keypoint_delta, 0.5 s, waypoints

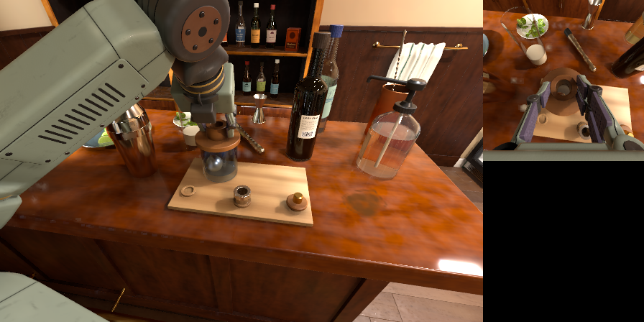R -52 199 388, 1 79 61, 100 1 -3, 45. Base. Head 8 37. Camera 341, 0 60 80, 100 0 0

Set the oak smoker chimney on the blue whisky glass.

R500500500488500501512501500 B500500500
